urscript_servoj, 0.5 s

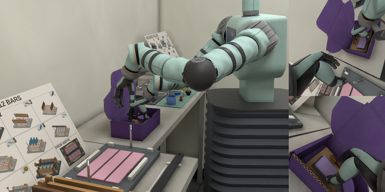R joints 43 9 -53 90 40 -119 117, 470 8 854, 0 -1 -100, 96 -28 0, 32, tips 13 9 105, 13 70 105, 6 37 61. L joints 57 58 -49 107 91 -84 38, 495 189 982, -9 16 -98, -75 64 17, 38, tips 13 -14 105, 18 -64 106, 3 -65 106. Torso joints 297. Base. Camera 359 1363 1335, 6 -96 -26, -100 -6 -1
servoj([0.7587, 0.1493, -0.9217, 1.5703, 0.6997, -2.0733, 2.0475]) # right
rq_move(154) # right
set_thumb([0.013, 0.009, 0.105]) # right
set_index([0.013, 0.070, 0.105]) # right
set_middle([0.006, 0.037, 0.061]) # right
servoj([0.9929, 1.0203, -0.8563, 1.8605, 1.5908, -1.4675, 0.6704]) # left
rq_move(133) # left
set_thumb([0.013, -0.014, 0.105]) # left
set_index([0.018, -0.064, 0.106]) # left
set_middle([0.003, -0.065, 0.106]) # left
set_torso([0.297])
set_base([0.000, 0.000, 0.0000])

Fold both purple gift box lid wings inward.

servoj([0.6536, 0.3809, -0.6792, 2.0069, 1.2342, -2.4088, 1.9745]) # right
set_thumb([0.012, 0.009, 0.105]) # right
set_middle([0.006, 0.037, 0.062]) # right
servoj([0.9906, 1.0213, -0.8555, 1.8599, 1.5904, -1.4653, 0.6675]) # left
rq_move(132) # left
set_thumb([0.013, -0.013, 0.105]) # left
set_base([0.000, 0.000, -0.0003])
